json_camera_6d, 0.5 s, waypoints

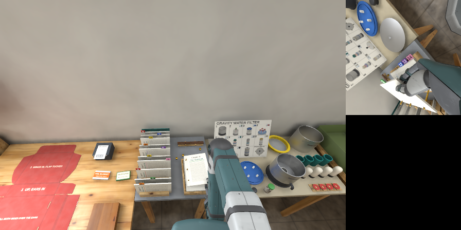R 205 389 893, -8 -81 58, 13 57 81, 1, tips 16 38 125, 22 54 126, 4 55 125. Base. Camera 1028, 0 -72 -70
{"arm": {"position": [0.205, 0.389, 0.893], "rotation": [0.989, -0.135, -0.060, 0.127, 0.568, 0.813], "gripper": 0.001, "thumb": [0.016, 0.038, 0.125], "index": [0.022, 0.054, 0.126], "middle": [0.004, 0.055, 0.125]}, "base": [0.000, 0.000, 0.000]}

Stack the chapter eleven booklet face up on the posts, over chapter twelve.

{"arm": {"position": [0.205, 0.402, 0.905], "rotation": [0.989, -0.135, -0.058, 0.125, 0.567, 0.814], "gripper": 0.000, "thumb": [0.018, 0.050, 0.121], "index": [0.021, 0.046, 0.123], "middle": [0.005, 0.052, 0.124]}, "base": [0.000, 0.000, 0.001]}
